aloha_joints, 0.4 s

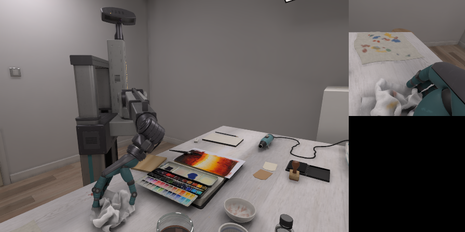R joints 78 86 189 137 73 -63, 83 -761 38, 2 -45 -89, -100 -4 0, 82, tips 15 0 122, 21 98 120, 4 95 123, -12 96 120, -28 96 101. Torso joints 504. Camera 211 -1247 383, 9 98 -20, 100 -9 0
[1.358, 1.507, 0.189, 2.390, 1.273, -1.094, 0.88, 0.015, 0.000, 0.122, 0.021, 0.098, 0.120, 0.004, 0.095, 0.123, -0.012, 0.096, 0.120, -0.028, 0.096, 0.101, 0.504]

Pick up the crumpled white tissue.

[1.359, 1.497, 0.193, 2.389, 1.265, -1.089, 0.76, 0.015, 0.005, 0.122, 0.021, 0.097, 0.121, 0.004, 0.087, 0.123, -0.012, 0.089, 0.120, -0.028, 0.093, 0.103, 0.504]
